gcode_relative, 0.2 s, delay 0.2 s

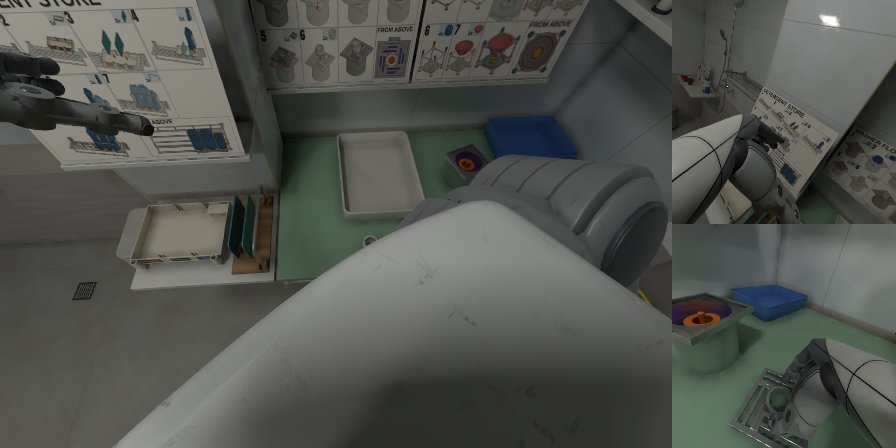R 90 -709 31, 41 -8 -91, -26 -96 -3, 31, tips 13 18 134, 16 83 136, 7 47 81, -11 43 71. L 403 -21 634, 27 -76 -59, -94 -34 0, 104, tips 9 10 133, 25 -112 135, 7 -113 135, -11 -113 131. Base. Camera 99 -45 781, 35 -32 -88, -67 -74 0

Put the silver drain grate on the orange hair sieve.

T1 G91 G1 X0.2 Y-0.1 Z-1.2 A0.0 B0.0 C0.0 S22.6
T1 M100 (thumb) 1.0 3.0 0.0
T1 M100 (index) 0.0 -3.0 0.0
T2 G91 G1 X-0.2 Y0.4 Z0.1
